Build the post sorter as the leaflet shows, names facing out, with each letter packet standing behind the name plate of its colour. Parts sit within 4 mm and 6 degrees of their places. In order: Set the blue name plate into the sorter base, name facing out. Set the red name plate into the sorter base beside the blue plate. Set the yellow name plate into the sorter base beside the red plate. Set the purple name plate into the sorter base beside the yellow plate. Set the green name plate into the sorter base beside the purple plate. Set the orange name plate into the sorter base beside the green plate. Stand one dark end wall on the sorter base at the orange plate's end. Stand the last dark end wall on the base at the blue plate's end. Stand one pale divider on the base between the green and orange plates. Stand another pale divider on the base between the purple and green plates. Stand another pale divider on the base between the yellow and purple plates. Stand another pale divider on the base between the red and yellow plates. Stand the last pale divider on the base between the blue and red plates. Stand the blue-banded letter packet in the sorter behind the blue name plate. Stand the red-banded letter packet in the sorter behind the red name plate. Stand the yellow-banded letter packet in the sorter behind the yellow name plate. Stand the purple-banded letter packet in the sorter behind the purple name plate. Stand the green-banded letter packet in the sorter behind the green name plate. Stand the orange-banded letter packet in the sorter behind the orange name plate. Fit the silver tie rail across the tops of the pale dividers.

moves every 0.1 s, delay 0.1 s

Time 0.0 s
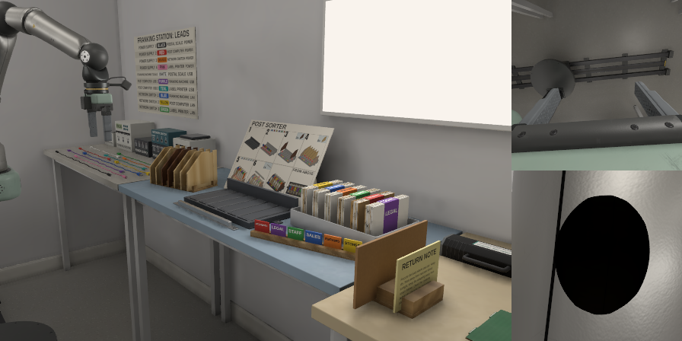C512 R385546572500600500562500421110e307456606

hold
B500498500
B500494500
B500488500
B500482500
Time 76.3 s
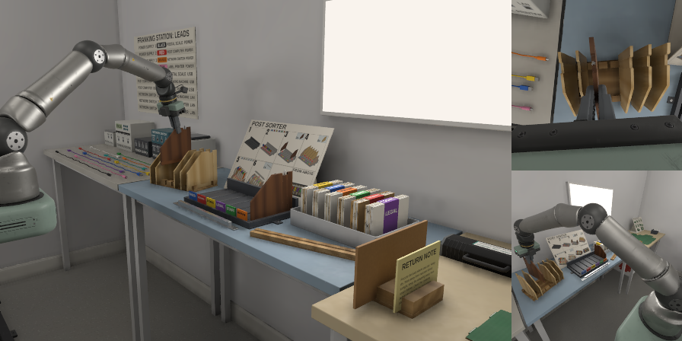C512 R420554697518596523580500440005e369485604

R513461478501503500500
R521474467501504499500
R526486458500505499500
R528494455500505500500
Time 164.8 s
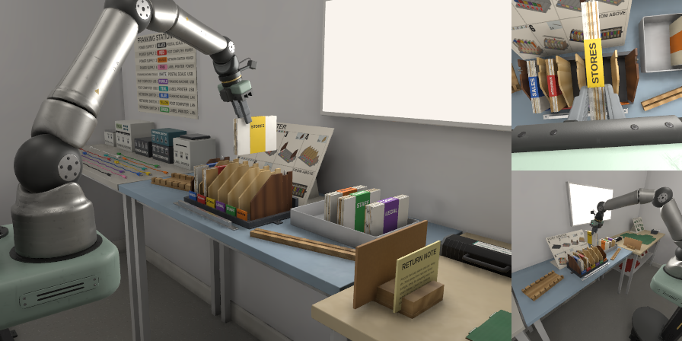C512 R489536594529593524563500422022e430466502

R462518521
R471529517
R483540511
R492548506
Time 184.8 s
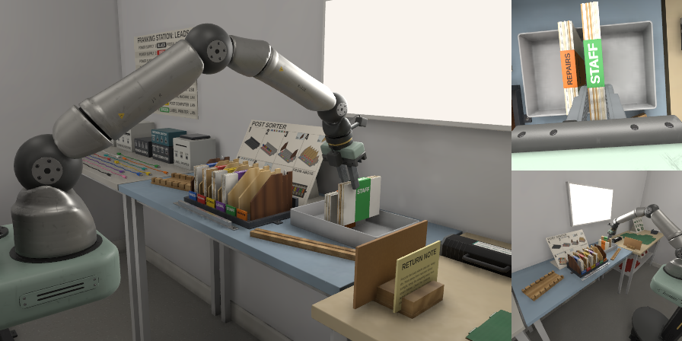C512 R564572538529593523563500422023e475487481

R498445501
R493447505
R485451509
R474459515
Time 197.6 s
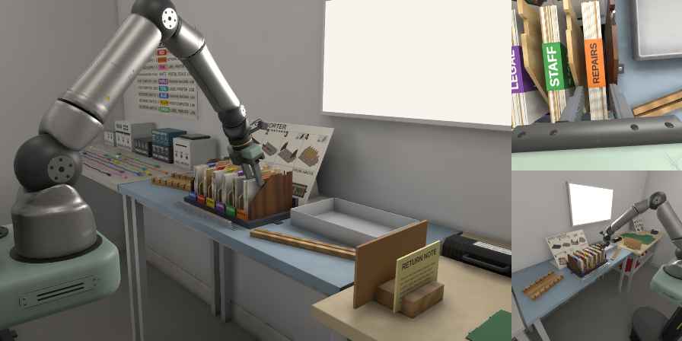C512 R500580572529593524564500423036e445470497

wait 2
R500499500
R500493500
R500485500
R500479499500498500500
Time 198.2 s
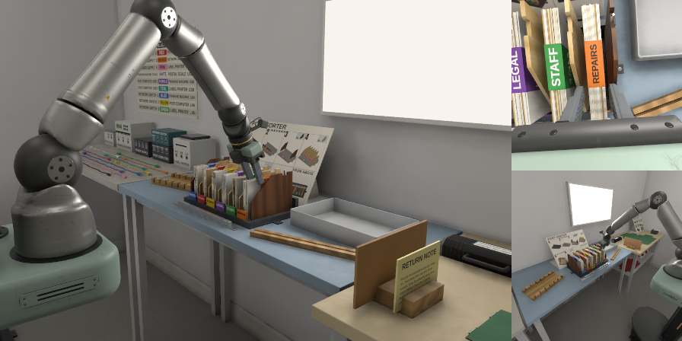C512 R500578572529593524563500423036e445469497

R499476497499495501500
R500481493497491501500
R499492489496486500500
R499499488496484500490
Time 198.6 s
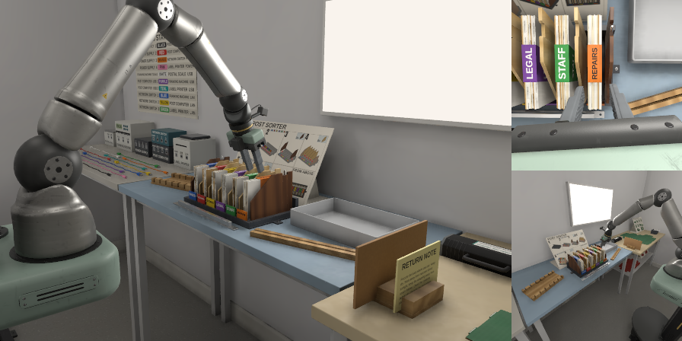C512 R500570569526594524572498430036e445466491

R499500487496483501500
R499501487495483501500
R499501487495483501500
R498501487495483501500
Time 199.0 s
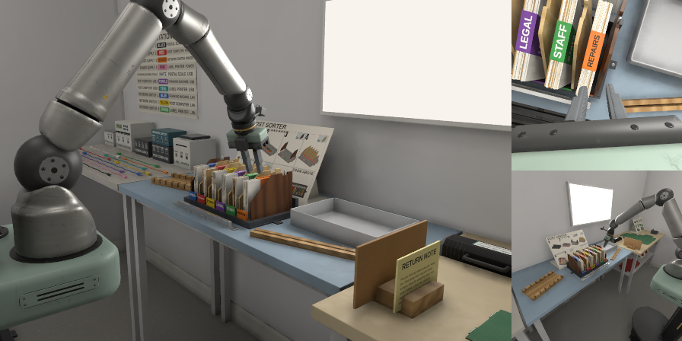C512 R499570564519595523587494452026e449465485

R499501486495483500500
R499500486495483500500
R499500486495483501500
R499501486495483501500
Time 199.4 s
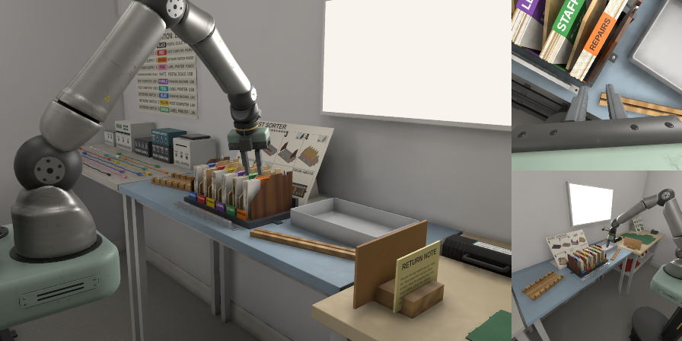C512 R498570557513597520597492477026e452465480

R499501487496483501500
R499500487496483500500
R499500486495483500500
R499500486495483501500e509503490
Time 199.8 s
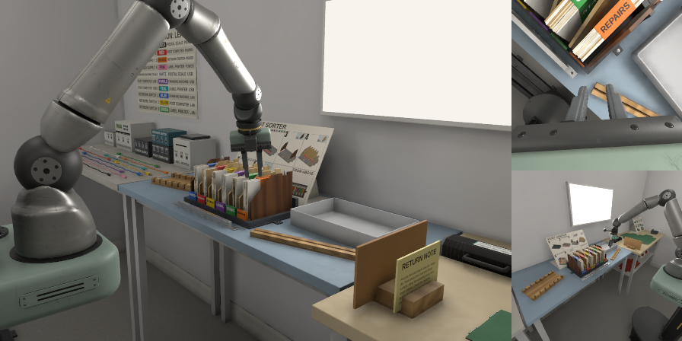C512 R498570551507598516600492504026e455465475

R499500486495483501500
R500501486495483500500
R499501486495483501500
R500500485495483501500
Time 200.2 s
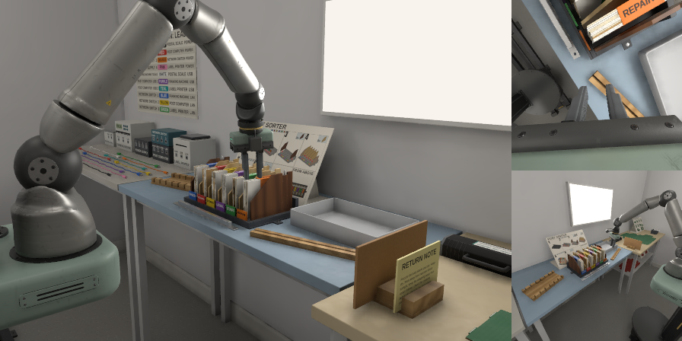C512 R497570545503599510595494531026e458466471

R500500486495483500500
R499502487495483500500
R500506487496484501500
R500510490497488501500
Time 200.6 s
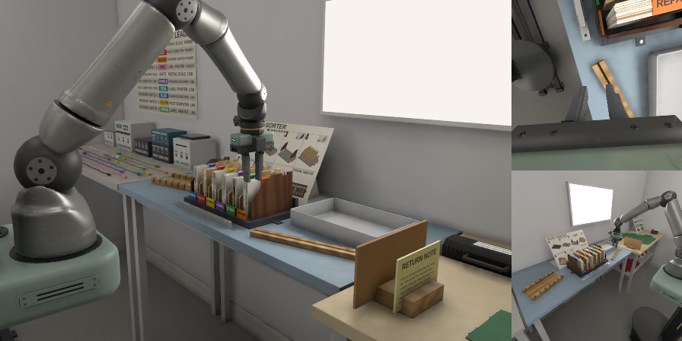C512 R498571539500600503583498556026e460467468

R500515494498493500500
R499515498
hold
R500501500
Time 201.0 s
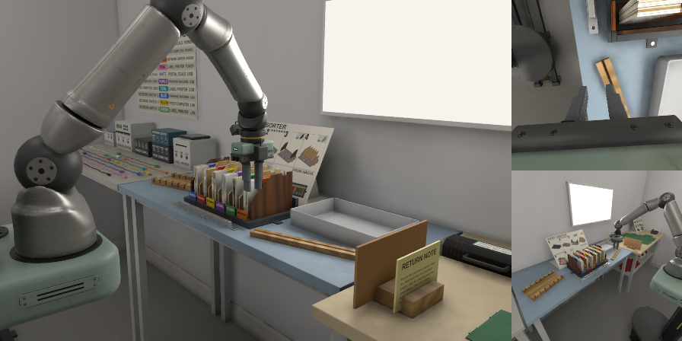C512 R497576536500600500578500563026e462469468

hold
hold
B500503500
B500511500
B499523500
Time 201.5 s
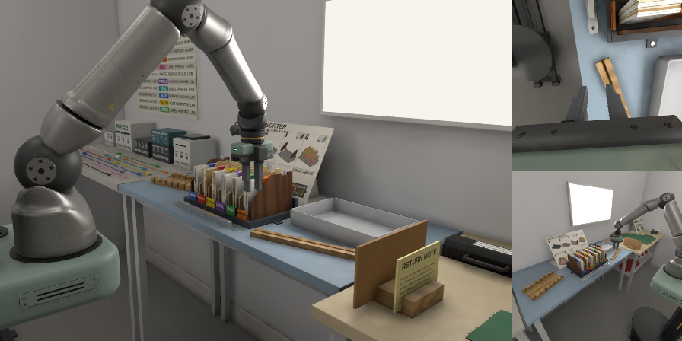C512 R497576537500600500578500563026e462469469

B499535500
B499546499
B498553499
B497558500
